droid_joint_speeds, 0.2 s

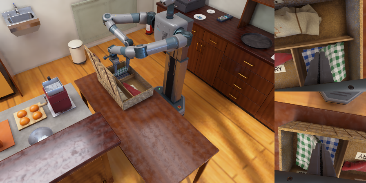R joints 95 33 -115 133 70 -73 103, 452 -133 117, 12 0 -99, 0 100 0, 2. L joints 93 -5 -111 76 -81 71 78, 589 -133 115, -2 1 -100, 0 -100 -1, 2. Torso joints 801. Base. Camera 1285 1264 1403, -39 -58 -71, -82 57 -1

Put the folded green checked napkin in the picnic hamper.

[0.01, -0.05, -0.03, -0.02, -0.01, 0.03, 0.03, 0.98, 0.01, 0.04, -0.01, 0.04, -0.01, -0.01, 0.00, 0.98, -0.015, 0.000, 0.000, 0.00]
